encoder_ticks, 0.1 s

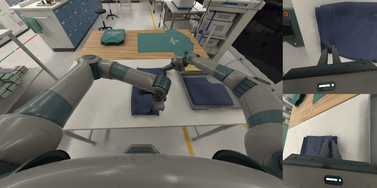R joints 65 41 -74 73 -84 42 28, 806 -209 848, 44 57 -69, -1 -77 -64, 14. L joints 78 4 -96 117 -110 92 -151, 413 -87 852, 10 -1 -99, 99 10 10, 16. Torso joints 700. Base. Head 0 54. Camera 129 -2 1415, 58 0 -82, 0 -100 0
2790,2514,1201,2877,1097,2527,2371,14,2934,2093,956,3382,801,3090,334,16,700,0,0,2048,2048,2668

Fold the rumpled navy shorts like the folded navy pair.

2787,2522,1207,2879,1104,2527,2359,20,2933,2088,954,3391,801,3095,349,29,700,0,0,2048,2047,2668
